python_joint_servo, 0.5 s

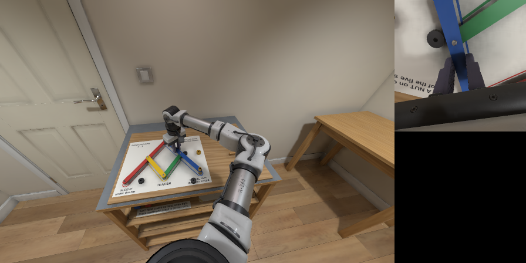R joints 46 92 -89 95 -88 90 -165, 778 15 844, 0 0 -100, -57 82 0, 19. Torso joints 569. Base. Camera 255 -14 1373, 77 -13 -62, -16 -99 0
arm.servo_j([0.801, 1.612, -1.561, 1.659, -1.534, 1.577, -2.887])
arm.gripper.move(0.019)
torso.move(0.569)
base.move(0.000, 0.000, 0.000)

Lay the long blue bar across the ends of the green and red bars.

arm.servo_j([0.801, 1.609, -1.565, 1.658, -1.537, 1.574, -2.888])
arm.gripper.move(0.030)
